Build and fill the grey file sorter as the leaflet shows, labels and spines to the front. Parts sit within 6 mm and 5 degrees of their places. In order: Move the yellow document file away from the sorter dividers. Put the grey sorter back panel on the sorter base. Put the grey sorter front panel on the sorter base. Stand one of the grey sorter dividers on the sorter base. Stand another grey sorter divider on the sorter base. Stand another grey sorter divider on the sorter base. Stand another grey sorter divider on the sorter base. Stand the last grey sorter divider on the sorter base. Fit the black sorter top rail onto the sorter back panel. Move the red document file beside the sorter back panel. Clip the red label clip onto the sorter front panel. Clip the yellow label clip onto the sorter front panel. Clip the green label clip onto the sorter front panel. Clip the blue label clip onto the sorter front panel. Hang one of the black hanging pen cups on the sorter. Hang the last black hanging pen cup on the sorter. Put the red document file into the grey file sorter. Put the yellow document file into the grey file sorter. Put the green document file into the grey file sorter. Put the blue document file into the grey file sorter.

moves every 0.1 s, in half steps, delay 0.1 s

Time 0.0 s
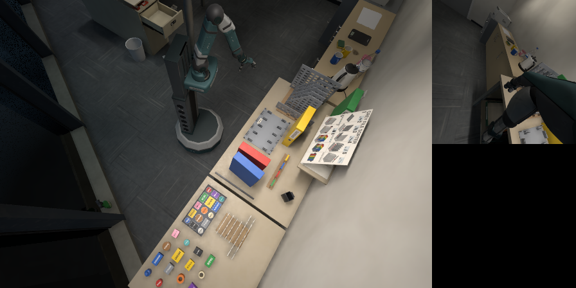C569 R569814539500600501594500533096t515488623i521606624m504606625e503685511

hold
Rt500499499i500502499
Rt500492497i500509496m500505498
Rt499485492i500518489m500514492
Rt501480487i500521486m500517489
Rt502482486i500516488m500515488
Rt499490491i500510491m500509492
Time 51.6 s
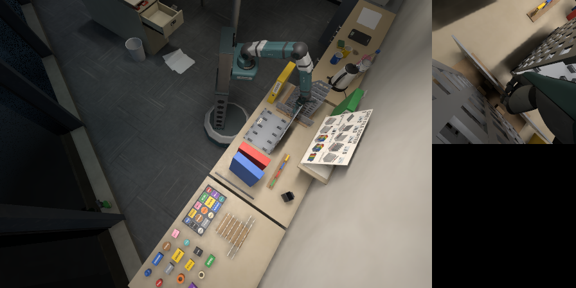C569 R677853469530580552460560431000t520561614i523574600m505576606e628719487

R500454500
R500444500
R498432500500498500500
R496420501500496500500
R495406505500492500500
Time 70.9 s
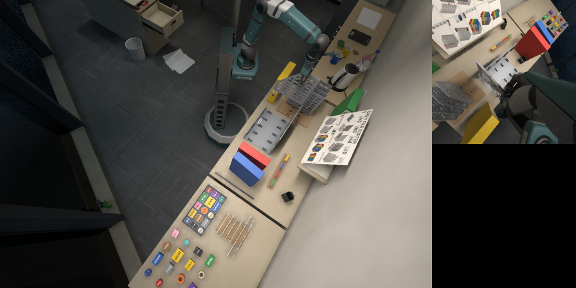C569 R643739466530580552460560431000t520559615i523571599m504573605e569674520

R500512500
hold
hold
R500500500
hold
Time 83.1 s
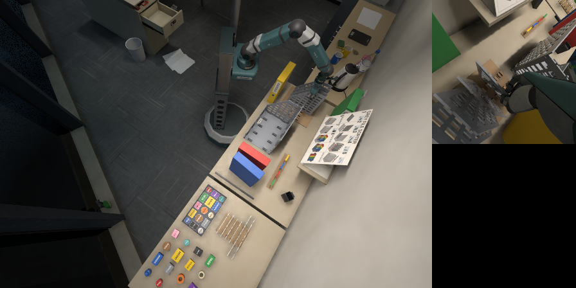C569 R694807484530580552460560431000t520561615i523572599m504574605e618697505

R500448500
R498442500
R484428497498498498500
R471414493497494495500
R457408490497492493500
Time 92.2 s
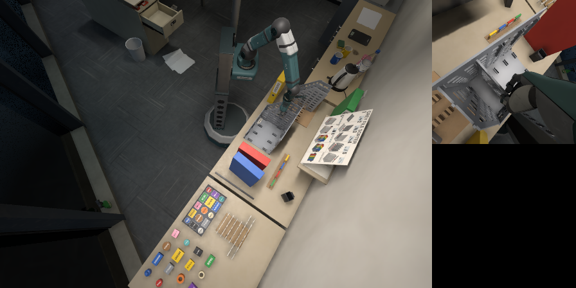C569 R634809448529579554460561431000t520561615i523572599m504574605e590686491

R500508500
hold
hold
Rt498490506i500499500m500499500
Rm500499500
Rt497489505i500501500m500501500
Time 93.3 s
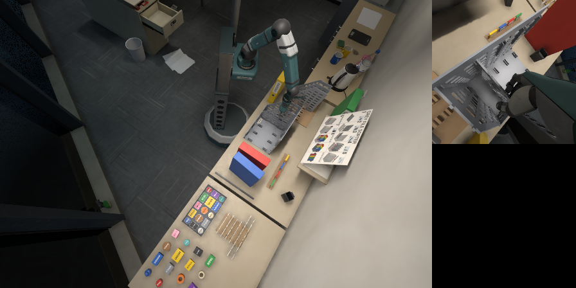C569 R634811448529579553460561431015t516544623i523573599m504575605e591687490

hold
R499492496500502500500
R496478491
R497452493500502500500
R502432500
R523436518500502500500
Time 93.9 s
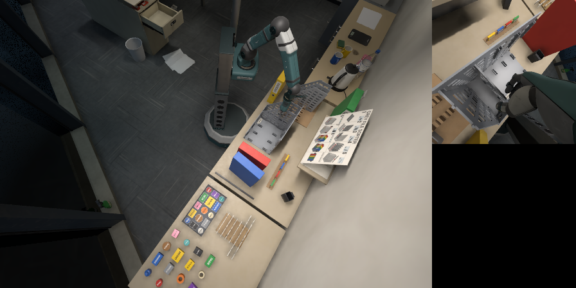C569 R633804447530580553459561432015t516544623i523573599m504575605e588685492

R548450535500504500500
R570470549
R583486558500502500500
R586496563
R588500563500500500500
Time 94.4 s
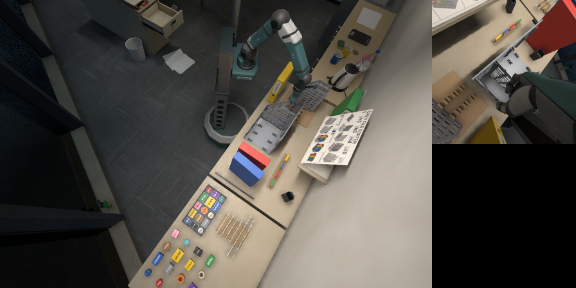C569 R649794458531580552458560432015t516544623i523573599m504575605e589682500

R588502561500498500500
R588502561
R586502561500498500500
R587502559500496500500
R589502559
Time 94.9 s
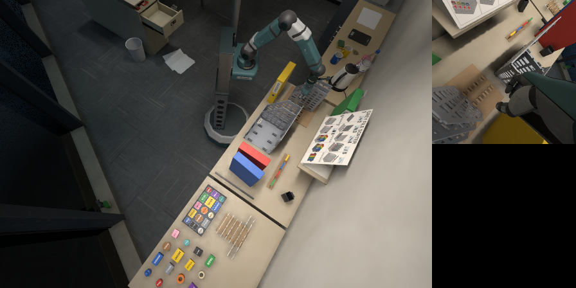C569 R673795475530580552459560432015t516544623i523573599m504575605e600685504

R589500559
R589500559
R585498556498500498500
R567502545
R544504528498502498500
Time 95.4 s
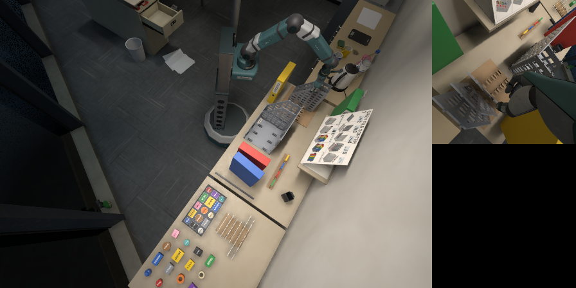C569 R694795489529580552459560431015t516544623i523573599m504575605e614693508

R522502512
hold
hold
R498500500
R498502500
R498512500
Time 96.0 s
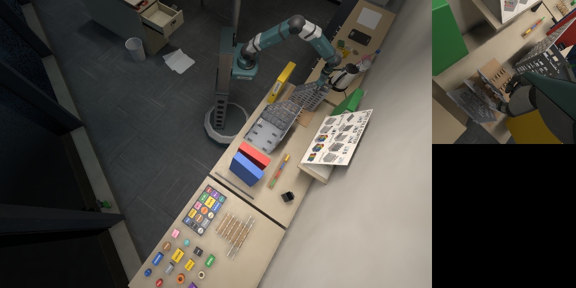C569 R700795493530580552459560431015t516544623i523573599m504575605e617695510

R498524502500498500500
R500532502
R500534500
R500536500
R500538500
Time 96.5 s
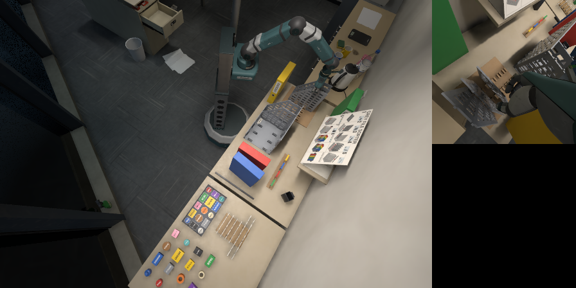C569 R700802493530580552460560431015t516544623i523573599m504575605e620697509

R500536500
R500532502
R502520502
R502510502
R502504502
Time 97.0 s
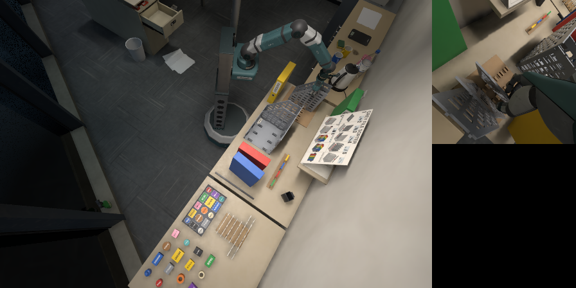C569 R700810493530580552460560431015t516544623i523573599m504575605e623700508

hold
R500500500
hold
Rt502510496
Rt502511495
Rt502511495
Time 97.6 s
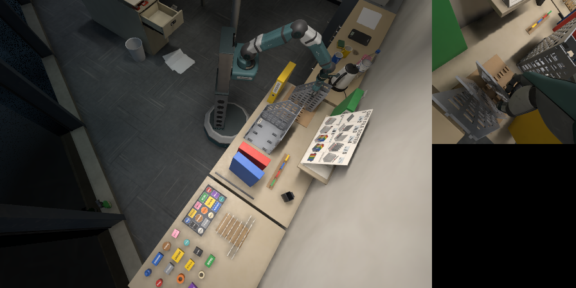C569 R700811494530580552460560431011t517548622i523573599m504575605e623701508

Rt502510494
Rt502510494
Rt502510494
Rt502509494
Rt502509493
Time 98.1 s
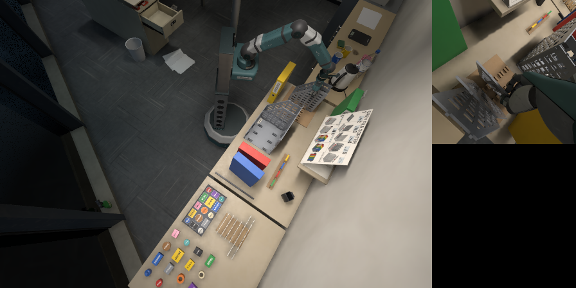C569 R700811494530580552460560431000t520561614i523573599m504575605e623701508

Rt502509493i500499500m500499500
Rt502508494
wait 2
R500496500
R500492500
R500482500
R500472500
R500462500
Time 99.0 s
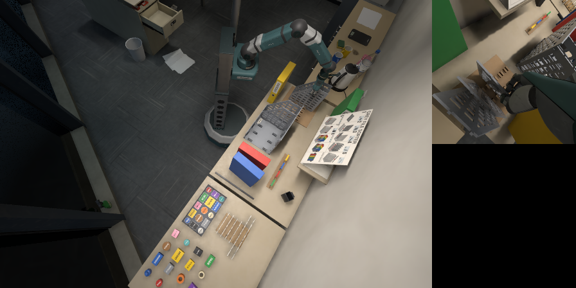C569 R700808494530580552460560431000t520562614i523574599m504576605e622700509

R498454500
R498448500
R496440497
R476430487499496496500
R454420475498492491500
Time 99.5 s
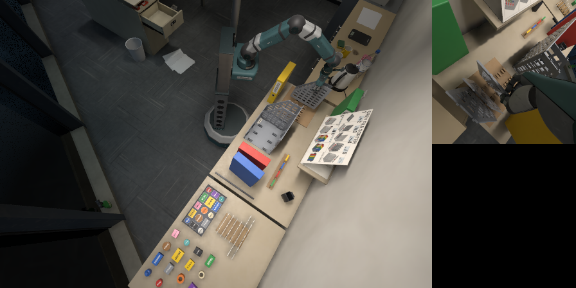C569 R700794493530580552460560431000t520562614i523574599m504575605e617695510

R438416470498490491500
R438418470497488495500
R439420468496490497500
R439420466498490498500
R437418466498490500500
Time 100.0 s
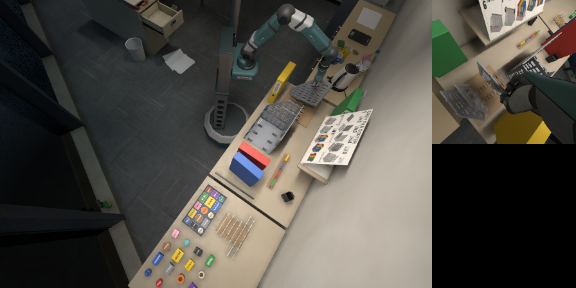C569 R684773485531579552470560426000t520562614i523574599m504575605e598682512

R437418464498492500500
R437420464500492502500
R438424462499492504500
R436424460501494504500
R435426456501496504500
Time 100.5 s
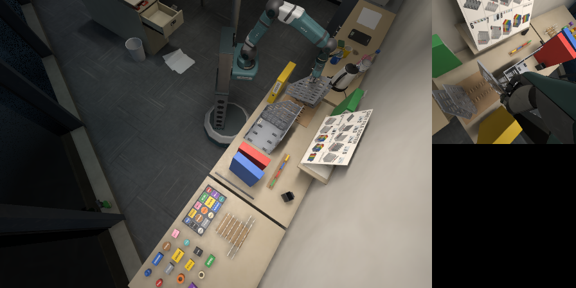C569 R667752476527580553475559423000t520562614i523574599m504575605e582676515

R433430453503498507500
R430436449
R429444442503502507500
R428450438505504507500
R427462434505506505500
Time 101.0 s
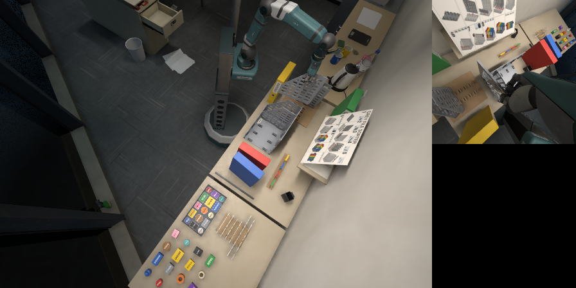C569 R648735463523580555473559424000t520562614i523574599m504575605e574675517

R426474427505508505500
R424488425504510503500
R427502422502514502500
R429518422500514500500
R436528425500514500500
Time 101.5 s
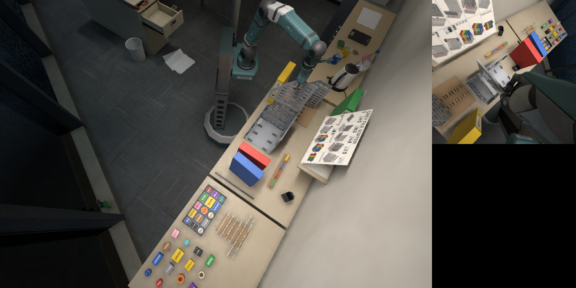C569 R628731444526579555464561429000t520562614i523574599m504575605e572675512

R455536445498510500500
R476540465498506500500
R490536486498504500500
R497528495
R498518498
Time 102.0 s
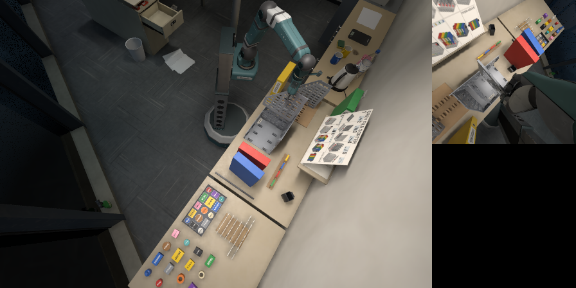C569 R620740434530580552459560431000t520562614i523574599m504575605e572676507

R500512500
hold
hold
hold
hold
hold
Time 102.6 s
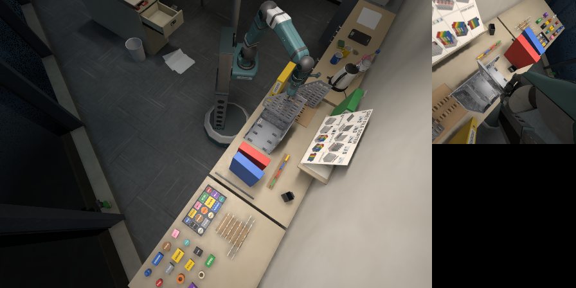C569 R620742434531580552459560431000t520562614i523574599m504575605e572676507

R502498500500498500500
hold
R502498500502498500500
R502498500
R502498500
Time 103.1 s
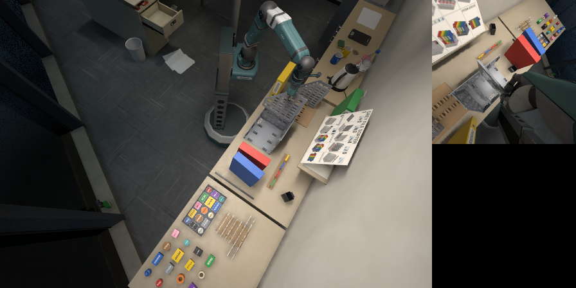C569 R620742434530580553460561431000t520562614i523574599m504575605e573676507

hold
hold
hold
R502500500500498500500
R504500499
R507502497
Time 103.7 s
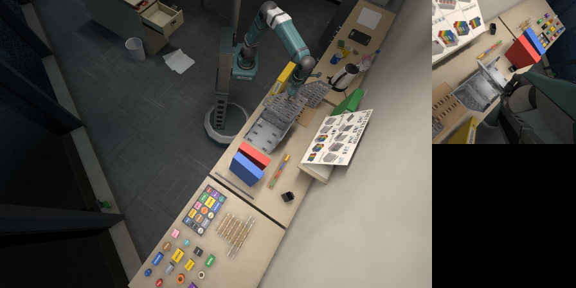C569 R621742434529579553460561431000t520562614i523574599m504575605e573676507

R509504498
R511510496502498500500
R509514496
R505520497
R500524500
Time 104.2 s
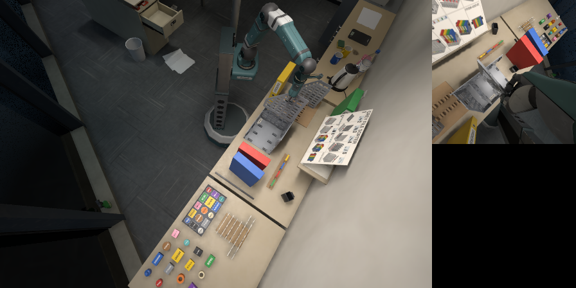C569 R623744433528579554461561431000t520562614i523574599m504575605e574677505

R500526502
R500524500
R500518500
R500514500
R500510500
